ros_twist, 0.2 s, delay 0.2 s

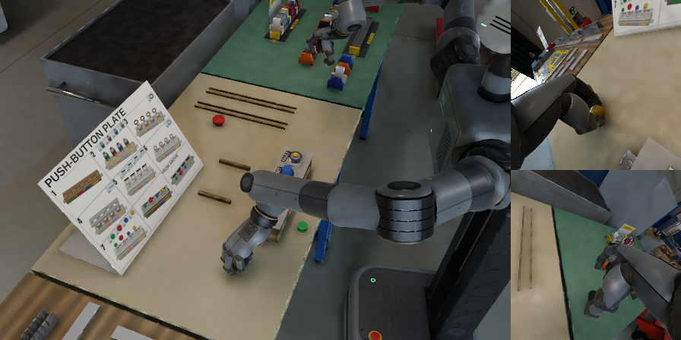R 440 -431 152, 1 -1 -100, 57 -82 1, 29, tips 17 15 108, 27 77 109, 6 44 75, -13 40 66. L 592 301 17, 2 2 -100, -64 -77 -3, 18, tips 16 -30 123, 25 -64 124, 6 -64 124, -13 -40 63. Base. Camera 455 949 991, 10 -70 -71, -99 -14 0

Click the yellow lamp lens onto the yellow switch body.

right_twist: {linear: {x: 0.000, y: 0.000, z: 0.000}, angular: {x: 0.00, y: 0.00, z: 0.00}}
right_gripper: {position: 0.028}
right_thumb: {thumb_x: 0.000, thumb_y: 0.000, thumb_z: 0.000}
right_index: {index_x: 0.000, index_y: 0.000, index_z: 0.000}
right_middle: {middle_x: 0.000, middle_y: 0.000, middle_z: 0.000}
right_ring: {ring_x: 0.000, ring_y: 0.000, ring_z: 0.000}
left_twist: {linear: {x: 0.000, y: 0.000, z: 0.012}, angular: {x: 0.00, y: 0.00, z: 0.00}}
left_gripper: {position: 0.003}
left_thumb: {thumb_x: 0.000, thumb_y: 0.000, thumb_z: 0.000}
left_index: {index_x: 0.000, index_y: 0.000, index_z: 0.000}
left_middle: {middle_x: 0.000, middle_y: 0.000, middle_z: 0.000}
left_ring: {ring_x: 0.000, ring_y: 0.000, ring_z: -0.008}
cmd_vel: {linear: {x: 0.000, y: 0.000}, angular: {z: 0.00}}
